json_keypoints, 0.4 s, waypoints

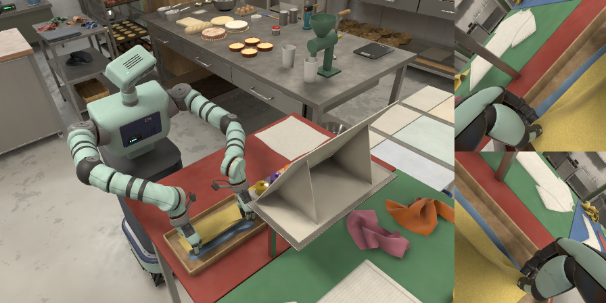R 711 -106 879, -14 0 -99, 99 0 -14, 1, tips 13 33 103, 18 45 104, 3 48 104. L 715 106 877, -15 0 -99, -99 1 15, 0, tips 13 -35 103, 18 -47 104, 3 -48 104. Base. Camera 1370 -368 1828, -66 43 -62, 59 80 -7
{"right": {"points": [727.8, -106.7, 997.3, 700.6, -106.5, 880.0, 721.2, -106.5, 877.1], "thumb": [13.2, 33.2, 102.8], "index": [17.7, 45.3, 104.2], "middle": [3.0, 48.0, 104.1]}, "left": {"points": [733.2, 106.0, 995.6, 705.4, 106.3, 878.4, 725.2, 106.1, 875.4], "thumb": [13.4, -34.9, 102.6], "index": [17.9, -46.9, 104.1], "middle": [3.5, -47.7, 104.4]}, "base": [0.0, 0.0, 0.000]}

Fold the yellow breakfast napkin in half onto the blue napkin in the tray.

{"right": {"points": [739.2, -106.7, 988.4, 713.0, -106.6, 870.9, 732.8, -106.6, 868.2], "thumb": [13.8, 39.0, 100.6], "index": [17.3, 41.1, 102.5], "middle": [3.1, 46.9, 103.7]}, "left": {"points": [744.7, 105.7, 986.8, 717.7, 106.1, 869.4, 737.5, 105.9, 866.6], "thumb": [14.1, -39.9, 100.7], "index": [17.5, -43.1, 102.7], "middle": [3.6, -46.2, 103.5]}, "base": [-0.1, -0.6, 0.000]}
